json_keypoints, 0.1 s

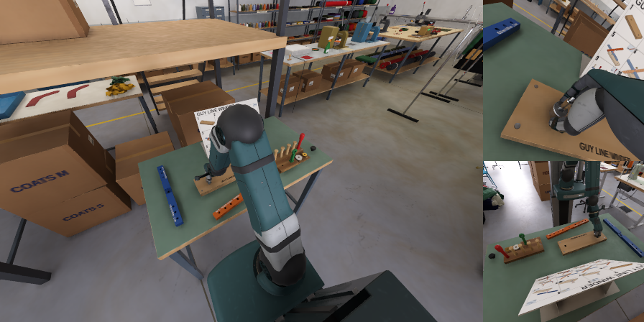R 570 74 47, 2 17 -99, 99 -13 -1, 19, tips 15 23 124, 15 70 124, 7 44 70. Base. Head -25 47. Camera 12 139 753, 62 -29 -73, -43 -90 0
{"arm": {"points": [568.1, 53.2, 164.8, 550.9, 76.1, 46.7, 589.3, 71.2, 46.5], "thumb": [14.5, 23.5, 123.9], "index": [15.0, 69.9, 124.5], "middle": [6.8, 44.4, 70.2]}, "base": [0.0, 0.0, 0.000], "head": [-0.444, 0.815]}

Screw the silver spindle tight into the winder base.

{"arm": {"points": [568.4, 53.0, 164.9, 551.6, 75.8, 46.8, 588.9, 71.0, 46.5], "thumb": [2.3, 25.5, 124.0], "index": [26.7, 68.3, 124.5], "middle": [6.8, 44.4, 70.3]}, "head": [-0.442, 0.815]}
